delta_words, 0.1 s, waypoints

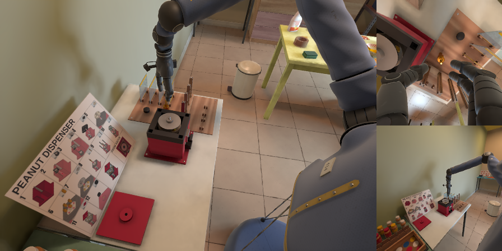R -71 604 751, 0 100 0, -32 0 95, 49, tips 0 -37 177, 15 35 178, -15 35 178. Base. Camera 788, 4 74 67, 100 -5 0

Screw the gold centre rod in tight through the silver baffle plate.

R down 17 away 3 tipaway 0 open 1t500500500i500500500m500500500 B500500500
